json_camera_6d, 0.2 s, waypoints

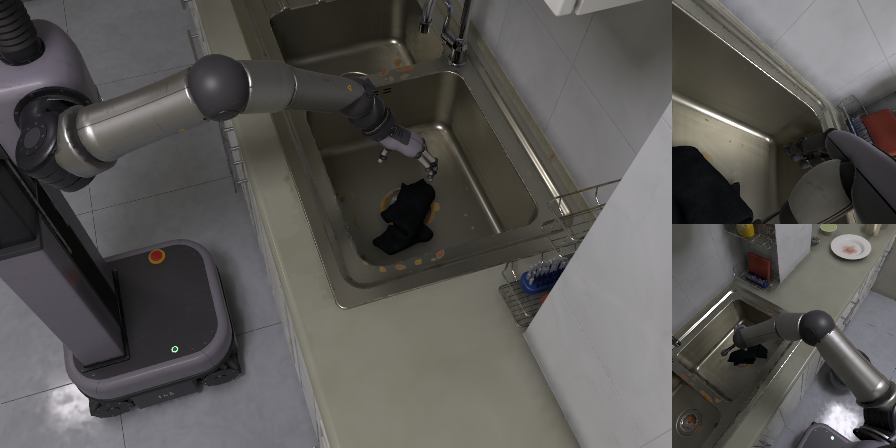R 137 -116 1256, 5 54 84, 97 19 -18, 81, tips 13 -11 103, 17 86 105, 3 90 105, -10 90 102. Camera 1869, 0 -53 -85
{"arm": {"position": [0.137, -0.116, 1.256], "rotation": [0.255, -0.821, 0.511, 0.966, 0.188, -0.179], "gripper": 0.081, "thumb": [0.013, -0.011, 0.103], "index": [0.017, 0.086, 0.105], "middle": [0.003, 0.090, 0.105], "ring": [-0.010, 0.090, 0.102]}}

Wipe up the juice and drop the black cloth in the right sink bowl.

{"arm": {"position": [0.104, -0.146, 1.190], "rotation": [0.258, -0.820, 0.511, 0.965, 0.193, -0.176], "gripper": 0.081, "thumb": [0.013, -0.011, 0.103], "index": [0.018, 0.090, 0.104], "middle": [0.003, 0.091, 0.105], "ring": [-0.011, 0.089, 0.103]}}
